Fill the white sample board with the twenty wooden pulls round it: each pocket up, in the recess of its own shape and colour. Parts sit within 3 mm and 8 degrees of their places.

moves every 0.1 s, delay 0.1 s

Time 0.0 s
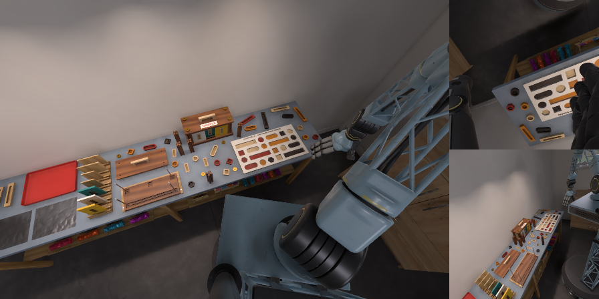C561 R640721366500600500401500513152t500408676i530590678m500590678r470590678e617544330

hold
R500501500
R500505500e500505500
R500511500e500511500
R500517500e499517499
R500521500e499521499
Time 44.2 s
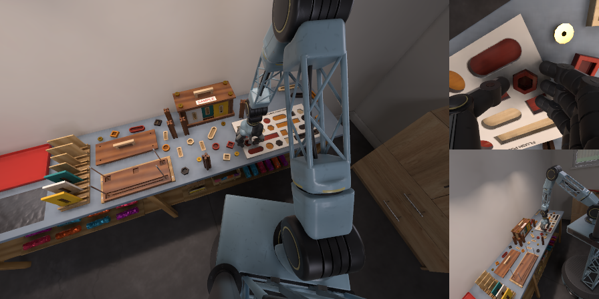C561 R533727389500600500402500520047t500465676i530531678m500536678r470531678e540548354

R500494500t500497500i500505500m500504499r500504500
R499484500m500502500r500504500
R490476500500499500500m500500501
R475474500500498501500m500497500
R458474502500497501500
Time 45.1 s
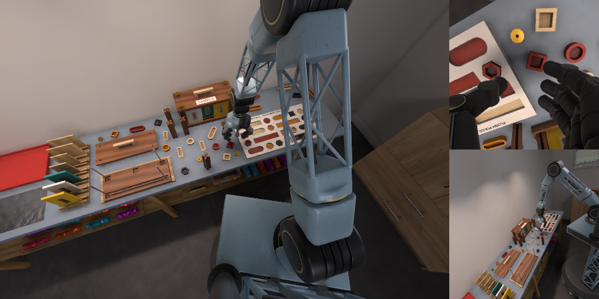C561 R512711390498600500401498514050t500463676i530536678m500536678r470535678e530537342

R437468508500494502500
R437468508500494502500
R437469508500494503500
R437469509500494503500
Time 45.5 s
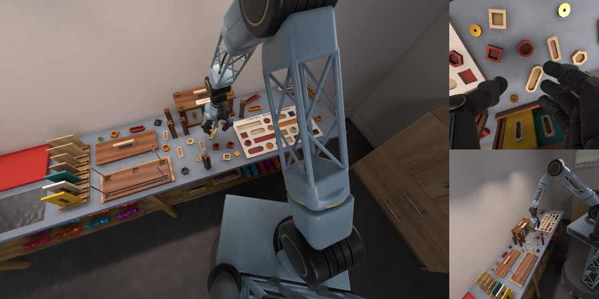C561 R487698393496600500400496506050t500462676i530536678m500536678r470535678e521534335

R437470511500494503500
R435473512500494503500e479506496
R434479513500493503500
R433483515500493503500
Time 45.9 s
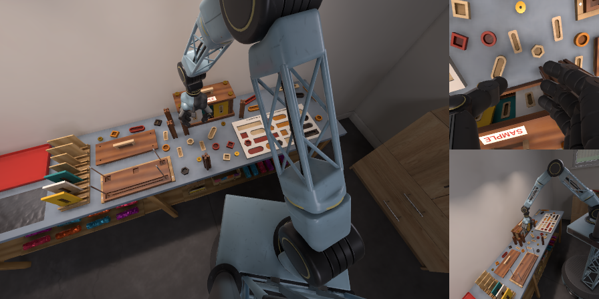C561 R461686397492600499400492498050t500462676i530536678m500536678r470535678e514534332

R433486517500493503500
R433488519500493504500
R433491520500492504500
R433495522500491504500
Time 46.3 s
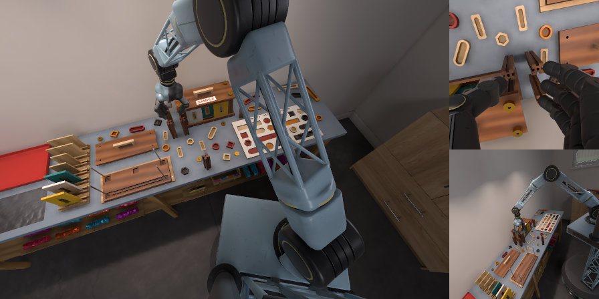C561 R434680403489599498401489488050t500462676i530536678m500536678r470535678e504542335

R434499525500491504500
R439507526500492505500e466548516
R447516525500492504500e461551510
R455525523500493504500e464555510
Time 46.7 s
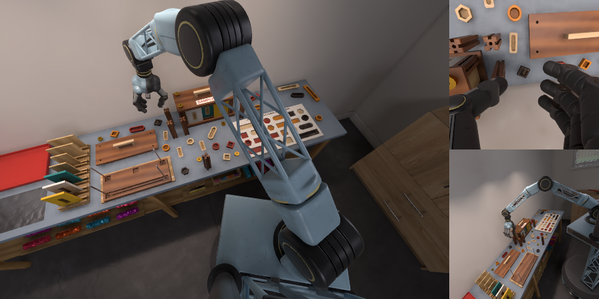C561 R407679412485599495404484477050t500462676i530536678m500536678r470535678e492559342

R464538520500494503500
R474551518501495503500
R484561513
R491565509501498502500
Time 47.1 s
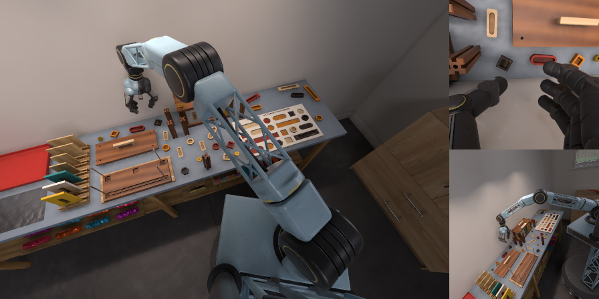C561 R392693420482598493407481468050t500462676i530536678m500536678r470535678e480584347

R497560504
R500550502
R501535501
R502524500
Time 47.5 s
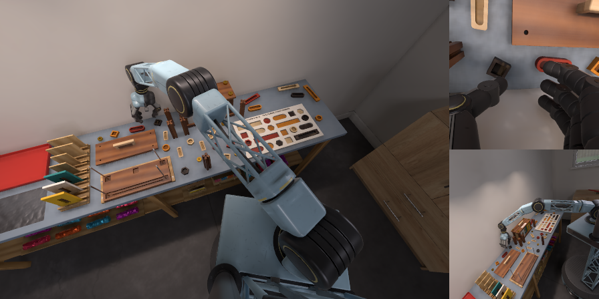C561 R389716422481598492408480466050t500462676i530536678m500536678r470535678e477602351

R501513501
hold
hold
hold
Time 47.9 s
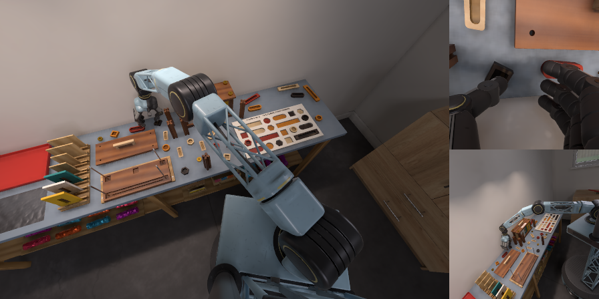C561 R389723422481598493408479466050t500462676i530536678m500536678r470535678e476607352

hold
hold
R501501500
R501504500
R501506500
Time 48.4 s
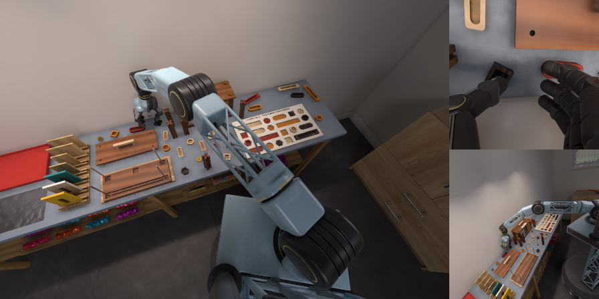C561 R389723422481598493408479466050t500462676i530536678m500536678r470535678e476606352

R501506500
R501505500
R501505500
R500505500
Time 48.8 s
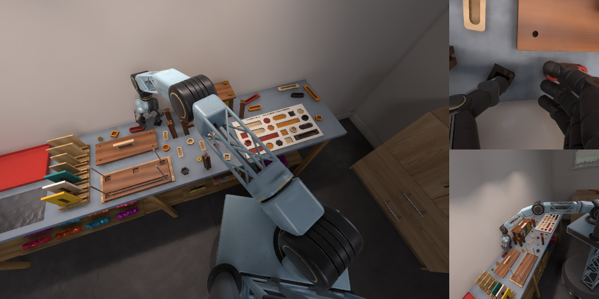C561 R390726422481598493408479466050t500462676i530536678m500536678r470535678e476608352

R500505500
R500505500
R500505500
R500505500
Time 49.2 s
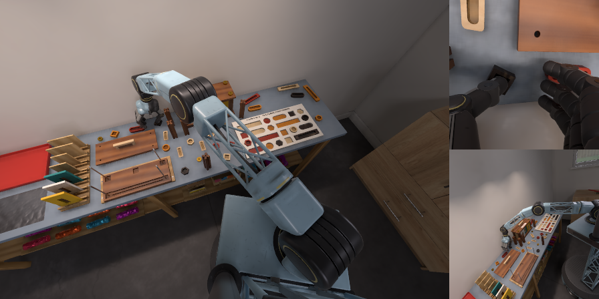C561 R389728422481598493408479466050t500462676i530536678m500536678r470535678e476610352

R500505499
R500500500
R500499500
hold
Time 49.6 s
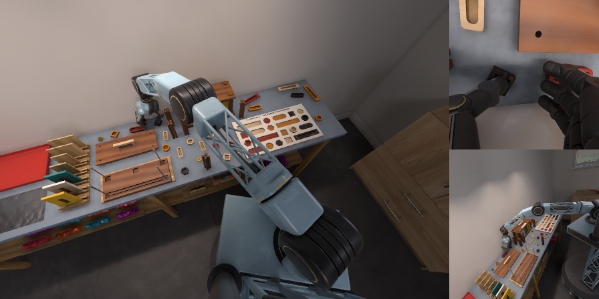C561 R389729422481598493408480466049t500463676i530536678m500536678r470535678e476611352

Rt500499501
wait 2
R501500499
R500501495
R499501490
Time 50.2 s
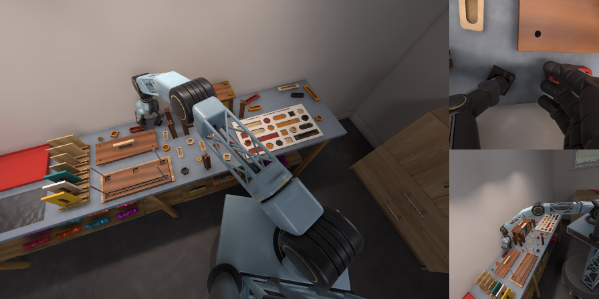C561 R389728422481598493408479466050t500462676i530536678m500536678r470535678e476611352

R497501485t500500499
R497501483
R497501484
R498500487t500499500
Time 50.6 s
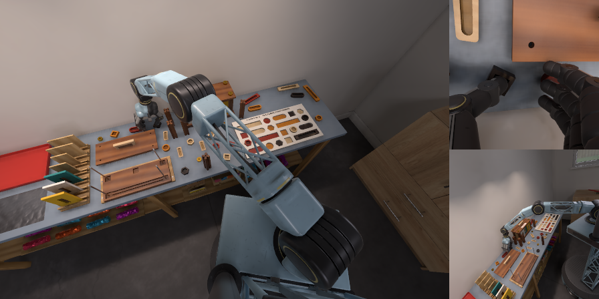C561 R389729418481598493408480466050t500462676i530535678m500536678r470535678e475606351

R499496492
R500492497
R500487499
R501485500
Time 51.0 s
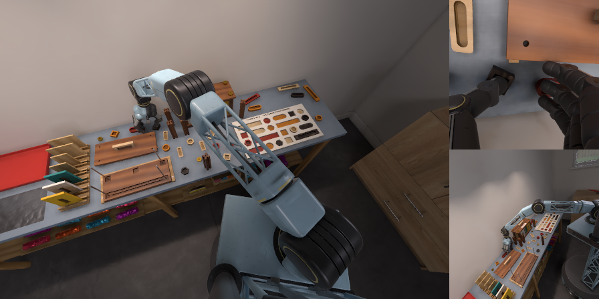C561 R388727414481598493408479466050t500462676i530535678m500536678r470535678e475602350

R500489500
hold
R500500500
hold
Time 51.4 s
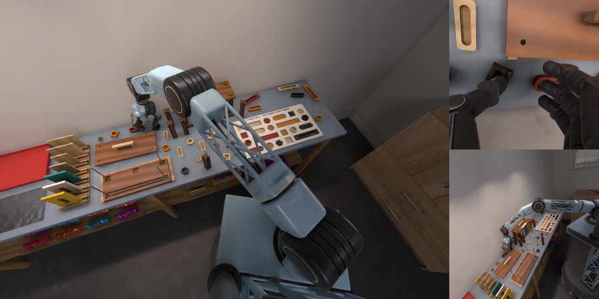C561 R388723414481598493408479466050t500462676i530535678m500536678r470535678e475599350

hold
hold
R501489500i500501500m500501500r500501500
R501477500500502500500
R502464501500506499500
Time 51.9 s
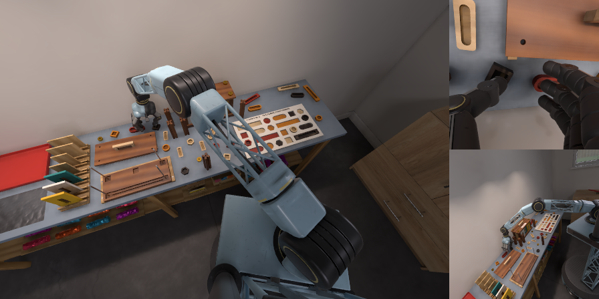C561 R388723414481598493408479466050t500462676i530536678m500536678r470535678e476599349

R504461500501510497500
R504465501501516495500
R506474500501521494500
R507491501500526493500
